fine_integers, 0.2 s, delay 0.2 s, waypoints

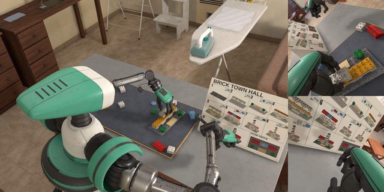R 558 -290 102, 0 0 -100, 98 -22 0, 19, tips 17 23 106, 17 70 108, 6 43 74, -10 40 66, -21 39 60. L 554 97 79, 0 0 -100, -15 99 0, 26, tips 14 -26 124, 24 -67 125, 6 -68 125, -10 -43 55, -22 -42 51. Base. Camera -217 -744 1148, 46 61 -64, 75 -65 -8
55808,-28964,10170,24477,19674,72,1856,1715,2328,10631,1682,7021,10809,626,4346,7407,-953,4043,6647,-2144,3917,5998,55444,9711,7891,2338,-31328,1,2625,1436,-2634,12424,2404,-6727,12530,632,-6790,12518,-992,-4329,5550,-2196,-4217,5051,0,0,0

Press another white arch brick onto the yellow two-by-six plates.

55850,-28968,10116,24450,19646,134,1945,1757,2277,10665,1688,7090,10805,617,4345,7439,-955,4044,6657,-2131,3871,5985,55210,9568,6848,2715,-31314,176,1181,1604,-4629,11829,2263,-5657,12265,550,-5841,12198,-1022,-4268,5572,-2122,-4119,5128,-5,-37,-8
